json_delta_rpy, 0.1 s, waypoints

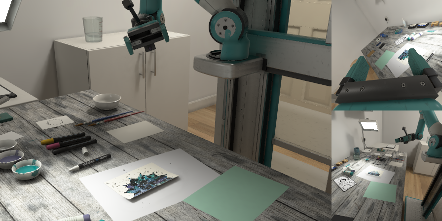R 529 -143 284, 57 82 -7, 76 -56 -32, 94. Camera 1174 655 469, -62 -70 -36, -75 67 1

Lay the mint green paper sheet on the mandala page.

{}
